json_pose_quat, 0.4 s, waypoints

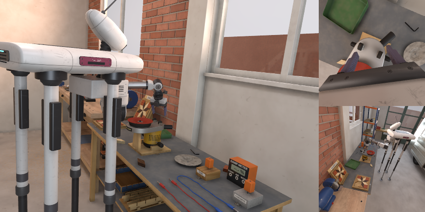R 759 153 267, 33 12 -94, 33 -94 0, 81. Base. Camera -515 -987 646, 73 66 -19, 68 -73 9
{"arm": {"position": [0.759, 0.153, 0.267], "rotation": [0.031, -0.970, -0.166, -0.174], "gripper": 0.081}, "base": [0.000, 0.000, 0.000]}

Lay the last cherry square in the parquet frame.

{"arm": {"position": [0.782, 0.024, 0.247], "rotation": [-0.011, -0.982, 0.050, -0.180]}, "base": [0.000, -0.001, 0.000]}
